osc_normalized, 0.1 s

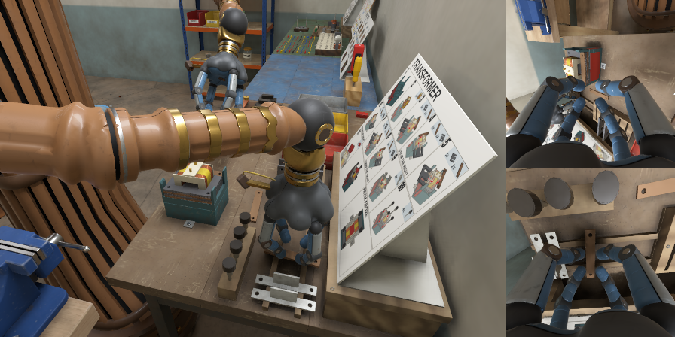R 730 -151 49, 0 0 -100, 72 70 0, 36, tips 0 -28 179, 28 0 179, 0 28 179, -28 0 179. L 447 104 185, 6 -70 -71, -75 44 -50, 35, tips 0 27 179, 28 0 179, 0 -28 179, -27 0 179. Base. Camera 788 -573 542, -27 77 -58, 95 32 0

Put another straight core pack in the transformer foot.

[-0.001, -0.002, -0.032, 0.000, 0.000, 0.000, 0.63, 0.000, 0.000, 0.000, 0.000, 0.000, 0.000, 0.000, 0.000, 0.000, 0.000, 0.000, 0.000, 0.000, 0.000, 0.000, 0.000, 0.000, 0.000, 0.64, 0.000, 0.000, 0.000, 0.000, 0.000, 0.000, 0.000, 0.000, 0.000, 0.000, 0.000, 0.000, 0.000, 0.000, 0.000]
